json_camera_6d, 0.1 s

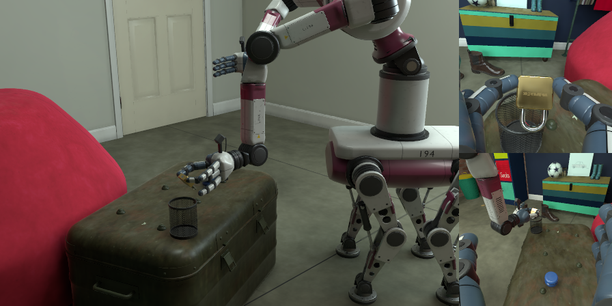R 21 -303 1949, -30 37 -88, -95 -9 29, 126, tips 0 -75 145, 23 74 147, 0 74 147, -23 74 147. L -119 66 1527, -82 28 -50, -57 -26 78, 35, tips 0 27 145, 23 -83 143, 0 -25 146, -23 -78 145. Camera 1096, -2 -95 -32
{"right": {"position": [0.021, -0.303, 1.949], "rotation": [-0.028, -0.924, -0.382, -0.952, -0.092, 0.291], "gripper": 0.126, "thumb": [0.000, -0.075, 0.145], "index": [0.023, 0.074, 0.147], "middle": [0.000, 0.074, 0.147], "ring": [-0.023, 0.074, 0.147]}, "left": {"position": [-0.119, 0.066, 1.527], "rotation": [-0.086, -0.924, -0.372, -0.570, -0.260, 0.779], "gripper": 0.035, "thumb": [0.000, 0.027, 0.145], "index": [0.023, -0.083, 0.143], "middle": [0.000, -0.025, 0.146], "ring": [-0.023, -0.078, 0.145]}}

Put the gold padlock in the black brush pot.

{"right": {"position": [0.021, -0.303, 1.949], "rotation": [-0.027, -0.924, -0.381, -0.952, -0.092, 0.291], "gripper": 0.126, "thumb": [0.000, -0.075, 0.145], "index": [0.023, 0.074, 0.147], "middle": [0.000, 0.074, 0.147], "ring": [-0.023, 0.074, 0.147]}, "left": {"position": [-0.133, 0.076, 1.504], "rotation": [-0.023, -0.945, -0.326, -0.540, -0.263, 0.799], "gripper": 0.020, "thumb": [0.000, 0.016, 0.141], "index": [0.023, -0.083, 0.143], "middle": [0.000, -0.008, 0.141], "ring": [-0.023, -0.078, 0.145]}}
